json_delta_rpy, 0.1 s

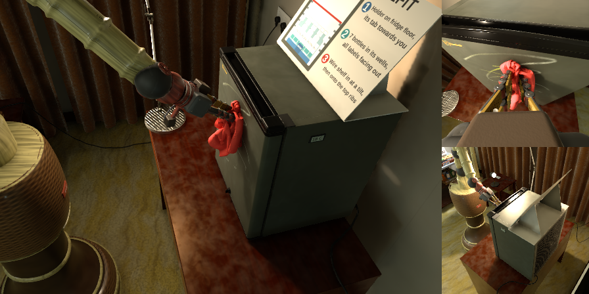R 736 -84 1169, 70 30 -65, 40 -92 0, 14. Base. Camera 561 -840 1780, 15 71 -69, 98 -17 5

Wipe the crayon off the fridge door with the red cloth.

{"arm": {"position": {"x": 3.0, "y": -23.2, "z": 0.8}, "grip": 0.06}}
